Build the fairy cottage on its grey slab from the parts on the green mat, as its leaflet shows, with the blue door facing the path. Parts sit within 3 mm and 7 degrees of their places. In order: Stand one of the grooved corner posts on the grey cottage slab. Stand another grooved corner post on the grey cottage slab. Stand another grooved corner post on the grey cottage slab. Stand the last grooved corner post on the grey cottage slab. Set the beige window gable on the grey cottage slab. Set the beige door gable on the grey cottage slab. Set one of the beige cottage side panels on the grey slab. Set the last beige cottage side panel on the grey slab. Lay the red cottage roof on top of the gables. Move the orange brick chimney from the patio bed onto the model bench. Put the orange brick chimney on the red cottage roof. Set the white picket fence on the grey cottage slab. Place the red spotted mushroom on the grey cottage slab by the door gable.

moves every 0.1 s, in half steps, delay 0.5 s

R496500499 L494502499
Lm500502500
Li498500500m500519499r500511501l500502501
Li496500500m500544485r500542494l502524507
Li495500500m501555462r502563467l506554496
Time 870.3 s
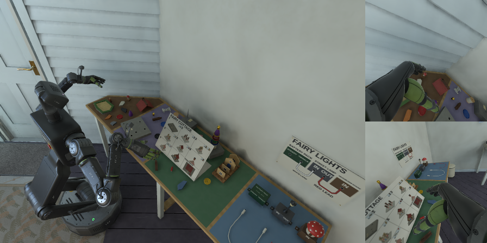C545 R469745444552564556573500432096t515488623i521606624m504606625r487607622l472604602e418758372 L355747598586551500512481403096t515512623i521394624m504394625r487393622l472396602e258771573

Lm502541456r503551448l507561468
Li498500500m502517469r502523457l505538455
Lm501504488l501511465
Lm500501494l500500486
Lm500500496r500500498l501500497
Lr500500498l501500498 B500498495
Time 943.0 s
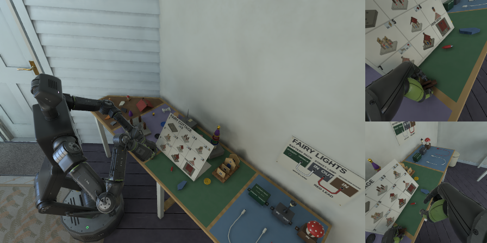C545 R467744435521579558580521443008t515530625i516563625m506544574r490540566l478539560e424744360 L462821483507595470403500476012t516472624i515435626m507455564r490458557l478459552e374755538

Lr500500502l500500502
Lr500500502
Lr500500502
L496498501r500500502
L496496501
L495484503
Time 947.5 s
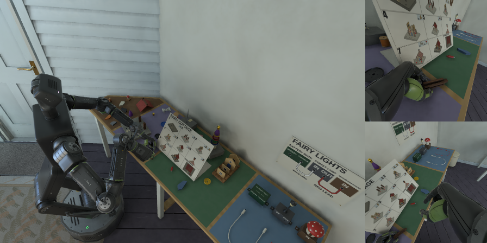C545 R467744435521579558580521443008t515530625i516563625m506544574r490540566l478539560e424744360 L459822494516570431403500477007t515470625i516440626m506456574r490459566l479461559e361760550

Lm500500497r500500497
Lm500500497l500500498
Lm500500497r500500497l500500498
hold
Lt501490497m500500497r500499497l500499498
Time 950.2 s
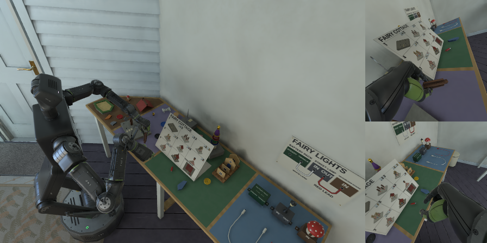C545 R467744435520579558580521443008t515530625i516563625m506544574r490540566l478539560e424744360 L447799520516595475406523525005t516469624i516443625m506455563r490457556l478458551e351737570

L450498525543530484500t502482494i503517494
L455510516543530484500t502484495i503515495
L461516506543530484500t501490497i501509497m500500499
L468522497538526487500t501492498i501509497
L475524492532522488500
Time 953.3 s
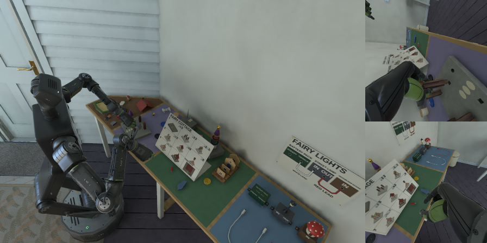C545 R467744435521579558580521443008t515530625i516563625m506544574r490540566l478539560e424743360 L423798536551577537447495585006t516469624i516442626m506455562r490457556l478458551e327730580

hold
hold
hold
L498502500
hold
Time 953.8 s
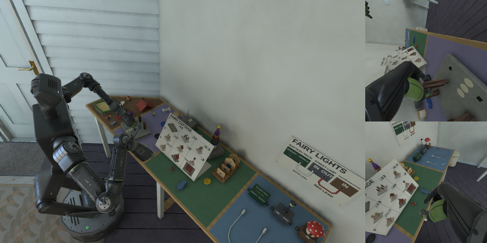C545 R467744435521579558580521443008t515530625i516563625m506544574r490540566l478539560e424743360 L425801538551579534449495586006t516469624i516442626m506455562r490457556l478458551e329729580

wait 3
L498502500
L500504500
L502506500
L502506500
L502506500
L498506502500500498500
L494506501501500496500
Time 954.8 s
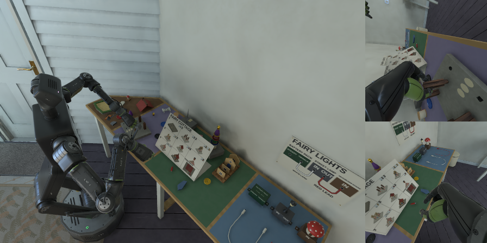C545 R467744435521579558580521443008t515530625i516563625m506544574r490540566l478539560e424743360 L425801537551579534449495586006t516469624i516442626m506455562r490457556l478458551e329729580

L492506501501500494500
L492508499501500494500
L492508499501500494500
L492508501501498492500
L490508501501498492500
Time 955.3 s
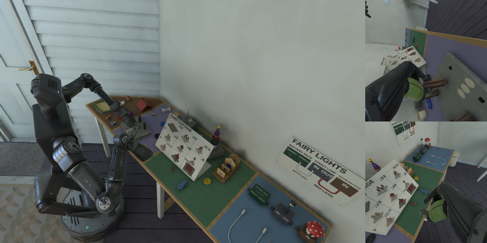C545 R467744435521579558580521443008t515530625i516563625m506544574r490540566l478539560e424743360 L426802538552578535449496586006t516469624i516442626m506455562r490457556l478458551e330730580

L490508501501500492500
L492508501
L494510499499500496500
L496508499
L496510499500500498500
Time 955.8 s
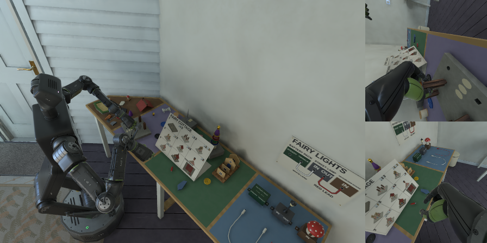C545 R467744435521579558580521443008t515530625i516563625m506544574r490540566l478539560e424743360 L425804537556575536448498586006t516469624i516442626m506455562r490457556l478458551e326735580

L496508501t502489497
L496502499t503486496i502512496m500500501
L498500502t503485495i502514495
L498502502
hold
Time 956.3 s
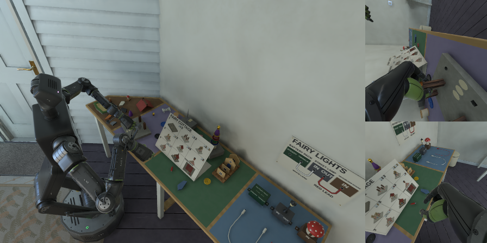C545 R467744435521579558580521443008t515530625i516563625m506544574r490540566l478539560e424743360 L424805537559573536449500586006t515469624i516442626m506455562r490457556l478458551e323740579

L496502499t502486496
hold
R496500499 Lt502488497i502512496
R497500490e487484480 Lt501495499i501505499
R501500476498500502500t500499500e477464460 Lt500501500i500499500
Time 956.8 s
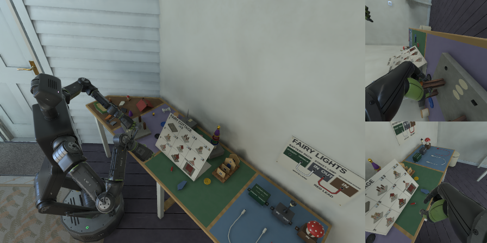C545 R467744435520579558580521443008t515530625i516563625m506544574r490540566l478539560e424744360 L424805537559572536449499586005t516468624i516442626m506455563r490457556l478458551e323740579

R504500458495498505500e464452442 Lt500502500i500498500
R504502442495498507500i499501500 Lt500499500i500501500
R505502440495500505500 Lt500501500i499499500
R505502452495498503500i500501500e459462462 Lt500506500i499492500m500500501r500500501l500500501
R504502456495498503500e477524489 Lt500508500i499489499m500501505r500501502l501502503
R505506448497498506500t500499500i500501500e485566504 Lt500505500i500492499m500502507r500502506l501503504
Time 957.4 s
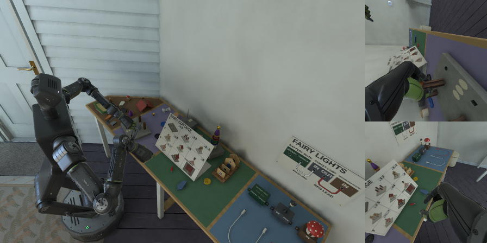C545 R468744432520580557580521443008t515530625i516563625m506544574r490540566l478539560e422740356 L424805537559572536449499586007t516470624i516441626m506455563r490457556l478458551e323740579

R509512426497496508500 L498500500t499500500m500501504r500501504l501503504
R512514403495494509500t500499500i500501500 L496494499m500500502l500501505
R512518387494494511500 L496484501i500501500m500500502r500500502
R513522381494494511500 L495472503498500500500t500499500i500499500m500500505r500501505l500499503
R514526377497492510500e465520489 L490454511492496497500t501493499i501505499m500500504r500501503
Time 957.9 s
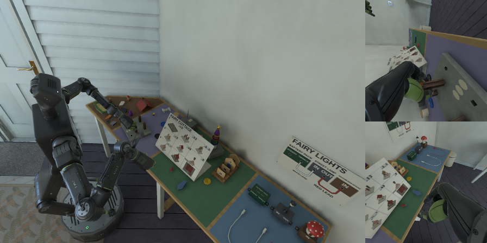C545 R470744418515583554580522444009t515530624i515564625m506544574r490540566l478539560e411730344 L424805537559572536449499586016t516475624i515434626m506455565r490458557l478459552e323740579

R514526377499490508500e468506485 L483440522487492494500t500498500i500503500m500500503r500501503
R512526376499488504500e479504491 L472428536477488491500t500495499i500505499m500500501r501500500l501500500
R512526378500488502500 L467422548469484487500t500500501i499502501r500500501
R509528380500488500500 L463424557462478484500t500497500i500502500r500499500
R507528380502488498500 L463428563458474484500t501491498i501508498m500500497r500500497l500500498
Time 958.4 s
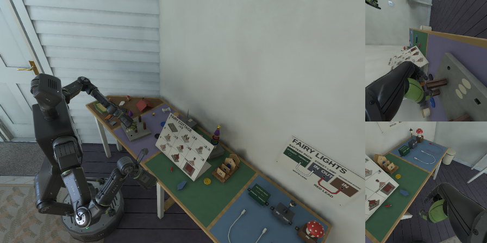C545 R474748392505586551580527447011t515529625i515564625m506544574r490540566l478539560e403750345 L424802538559573535449500586017t515475624i515430625m506457571r490459563l478461559e323737580

R506530378503488496500 L464436566458472484500t500497499i500503499m499500500r499500500l500501500
R503526379501488494500 L468442564460472486500t500494498i500507498m500500498r500500498l500500499
R499522393501488492500 L471452558463474489500t499501501i499498501m500500502r500500502l500500501
R497518411501490492500 L474460553467476489500t500494499i501505499m500500499r500500499l500499499
R495512439501492492500 L476472543473480492500t500505501i500495501m500500502r500500502l500500501
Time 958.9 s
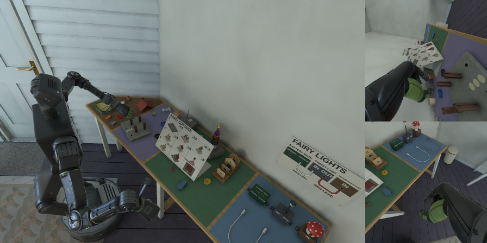C545 R478755359495585552584532456011t515529625i515564625m506544574r490540566l478539560e397753343 L417782547562574526439524575010t515471624i515435625m506457574r490460566l479461559e305729582

R495508463 L477480535479482495500t500505501i500497501
R496502485498498498500 L480482527482484495500i499496502
L478486525482486495500
L476486525484486496500
R495500503 L474486525484484498500
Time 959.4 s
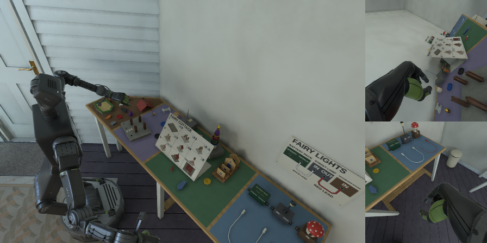C545 R479762328493584554590529467011t515529625i515564625m506544574r490540566l478539560e398747341 L410767563566574516429554544001t515464623i516440624m506457573r490460565l478461559e286727578

L472486526484484496500
L470484528483482493500
L467484530483480493500
L465480529481478493500
L465480529483480493500
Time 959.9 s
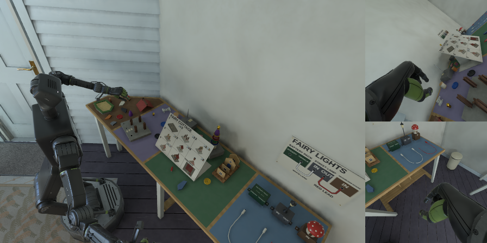C545 R479762323493584554591527469011t515529625i515564625m506544574r490540566l478539560e399745341 L405761571567574512426563523007t515469624i515437626m506457574r490460566l478461559e280726576

L459476534480476495500e476522482
L451472543474468496500
L441468548470462496500
L430466550470458496500
L429468544474460496500
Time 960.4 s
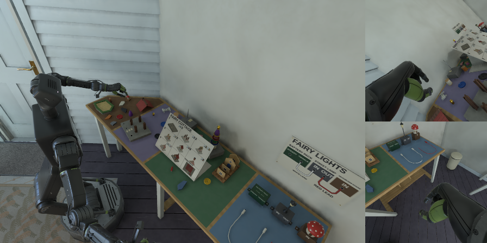C545 R479763323493584553591527469011t515529625i515564625m506544574r490540566l478539560e399745341 L401756578568573512427568500007t515469624i515437626m506457574r490460566l478461559e274730572

L434472535478462497500
L446478526484470498500
L461484517490480499500
L477492509494490499500
L489498505498496500500
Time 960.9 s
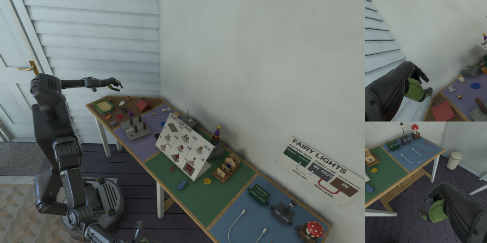C545 R479763323493584553591527469011t515529625i515564625m506544574r490540566l478539560e399745341 L389749590567573515436567462007t515469624i515437626m506457574r490460566l478461559e264739563

hold
L496502501
hold
Rt500498500i500503500m500500501
Rt500489502i500514502m499501513
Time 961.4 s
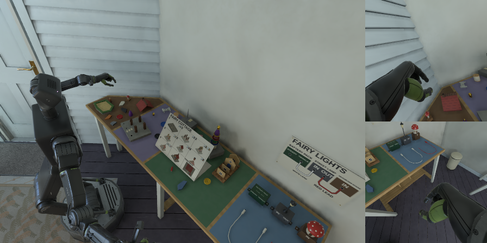C545 R479763323493584553591527469011t515529625i515564625m506544574r490540566l478539560e399745341 L377743595564574521449561440007t515469624i515437626m506457574r490460566l478461559e260747557

Rt500475502i502527502m498516537
Rt500466499i506533499m497545547
Rt500470497i505525497m499558535
Ri506515497m502542513
Rm503523501
hold
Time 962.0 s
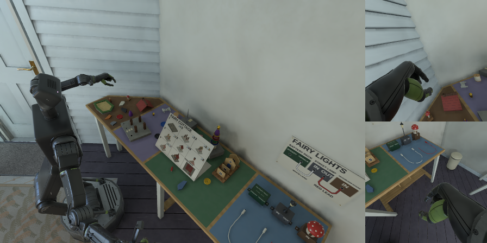C545 R479763323493584553591527469021t515522626i515574627m506543583r490540566l478539560e399745341 L377743596564574521449561440007t515469624i515437626m506457574r490460566l478461559e260747557

hold
hold
B500498503
B500493509
B500486519
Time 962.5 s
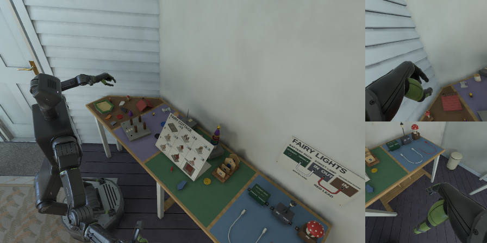C545 R479763323493584553591527469096t515488623i523606624m506604626r490540566l478539560e399745341 L377743596564574521449561440007t515469624i515437626m506457574r490460566l478461559e260747557

B499479528
B499473537
R498502500 B500466545
B501460554
B501456561
B501452567
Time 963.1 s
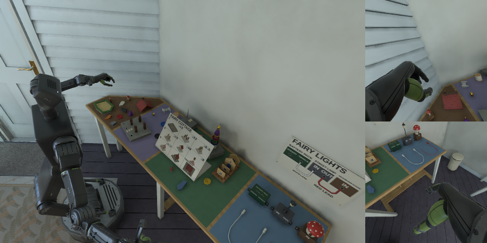C545 R484762325492584553592527471096t515488623i524606624m507606626r490540566l478539560e404745340 L374744595563574523451561438007t515469624i515437626m506457574r490460566l478461559e258747552

B501447572
B501444576
B502442579
B502440581
B502439581
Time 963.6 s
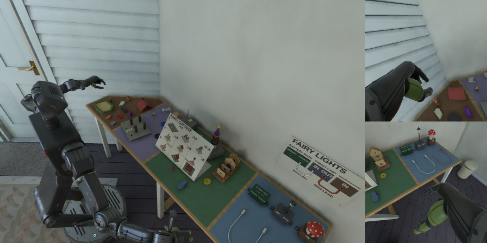C545 R514763338482584551595527488096t515488623i524606624m507606626r490540566l478539560e432745339 L358743584558574534462561431007t515469624i515437626m506457574r490460566l478461559e251747522

B502440581
B502441581
B502443579
B502446575
B502449570
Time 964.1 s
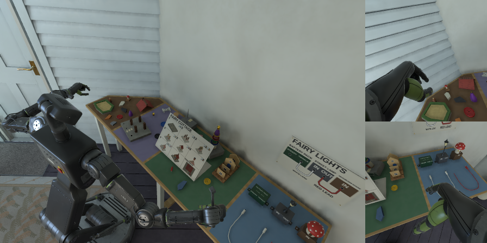C545 R557763369468584544595527516096t515488623i524606624m507606626r490540566l478539560e477745348 L336743560546574549484562423007t515469624i515437626m506457574r490460566l478461559e252746472

B500453564
R495500491 B500458557
B500463551
B500469543
R505504511 B500475534
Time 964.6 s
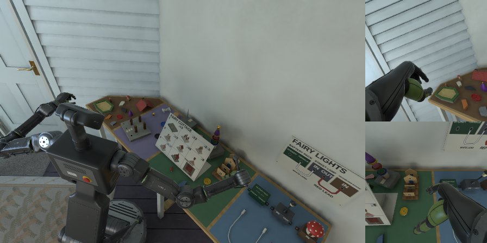C545 R588762417457585532586527543096t515488623i524606624m507606625r490540566l478539560e519745371 L321745535530574560507561421007t515469624i515437626m506457574r490460566l478461559e267746423

R505504505 B500481525
B500488515
B500495506
hold
hold
